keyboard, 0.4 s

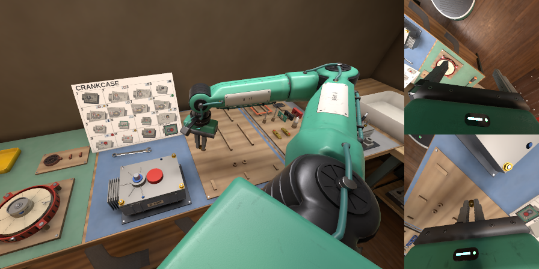R -4 488 471, 0 100 0, -94 0 33, 12. L -518 169 -49, 0 100 0, -66 0 -75, 110. Base. Head -49 42. Camera 598, 0 68 74, 100 0 0

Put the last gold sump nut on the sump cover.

R> a69 r10 s22 q17 x12
